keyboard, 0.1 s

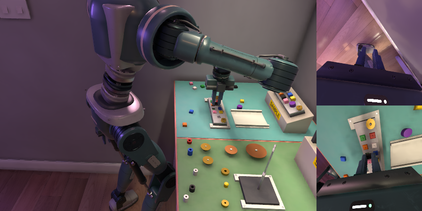R 259 597 886, 0 100 0, 100 0 -4, 14. L -304 1051 1117, -1 100 -2, 84 2 55, 21. Base. Camera 1454, 1 57 82, 100 -1 0

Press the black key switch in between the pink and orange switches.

R> a1 x7
